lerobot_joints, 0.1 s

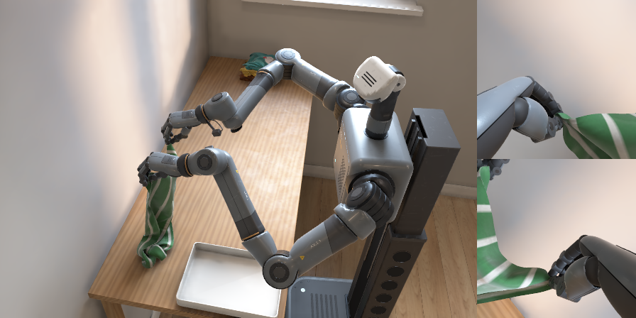R joints 85 65 -82 112 34 -58 77, 684 -96 291, 42 -4 -91, 90 18 41, 0, tips 18 44 121, 24 57 125, 6 56 125, -13 49 121. L joints 45 31 -24 108 12 -73 37, 699 126 328, 52 -4 -85, -85 11 -52, 0, tips 16 -45 121, 24 -54 124, 6 -55 123, -13 -51 121. Torso joints 675. Base. Camera 367 1010 1208, 6 -75 -66, -100 -9 1
{"right_j1.pos": 85.1, "right_j2.pos": 64.8, "right_j3.pos": -81.9, "right_j4.pos": 112.0, "right_j5.pos": 33.7, "right_j6.pos": -58.0, "right_j7.pos": 76.8, "right_grip.pos": 0, "right_thumb_x.pos": 17.8, "right_thumb_y.pos": 44.5, "right_thumb_z.pos": 121.0, "right_index_x.pos": 24.4, "right_index_y.pos": 57.4, "right_index_z.pos": 125.2, "right_middle_x.pos": 5.6, "right_middle_y.pos": 55.6, "right_middle_z.pos": 124.6, "right_ring_x.pos": -12.8, "right_ring_y.pos": 49.5, "right_ring_z.pos": 121.4, "left_j1.pos": 44.7, "left_j2.pos": 31.3, "left_j3.pos": -24.1, "left_j4.pos": 107.5, "left_j5.pos": 12.1, "left_j6.pos": -72.9, "left_j7.pos": 37.4, "left_grip.pos": 0, "left_thumb_x.pos": 15.6, "left_thumb_y.pos": -44.9, "left_thumb_z.pos": 121.0, "left_index_x.pos": 24.2, "left_index_y.pos": -54.3, "left_index_z.pos": 123.9, "left_middle_x.pos": 5.6, "left_middle_y.pos": -54.8, "left_middle_z.pos": 123.3, "left_ring_x.pos": -12.9, "left_ring_y.pos": -51.1, "left_ring_z.pos": 121.2, "t1.pos": 674.9, "forward.pos": 0.0, "left.pos": 0.0, "turn_left.pos": 0.0}

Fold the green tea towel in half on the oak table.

{"right_j1.pos": 86.2, "right_j2.pos": 66.9, "right_j3.pos": -79.8, "right_j4.pos": 114.1, "right_j5.pos": 33.4, "right_j6.pos": -60.6, "right_j7.pos": 77.9, "right_grip.pos": 0, "right_thumb_x.pos": 21.9, "right_thumb_y.pos": 71.0, "right_thumb_z.pos": 106.3, "right_index_x.pos": 22.4, "right_index_y.pos": 35.6, "right_index_z.pos": 114.9, "right_middle_x.pos": 5.6, "right_middle_y.pos": 44.8, "right_middle_z.pos": 119.1, "right_ring_x.pos": -12.9, "right_ring_y.pos": 49.4, "right_ring_z.pos": 121.4, "left_j1.pos": 46.7, "left_j2.pos": 31.6, "left_j3.pos": -23.2, "left_j4.pos": 107.6, "left_j5.pos": 12.7, "left_j6.pos": -73.1, "left_j7.pos": 36.6, "left_grip.pos": 0, "left_thumb_x.pos": 22.0, "left_thumb_y.pos": -71.8, "left_thumb_z.pos": 105.8, "left_index_x.pos": 22.3, "left_index_y.pos": -37.2, "left_index_z.pos": 115.9, "left_middle_x.pos": 5.6, "left_middle_y.pos": -47.2, "left_middle_z.pos": 119.2, "left_ring_x.pos": -13.0, "left_ring_y.pos": -51.0, "left_ring_z.pos": 121.2, "t1.pos": 674.8, "forward.pos": 0.0, "left.pos": 0.0, "turn_left.pos": 0.0}
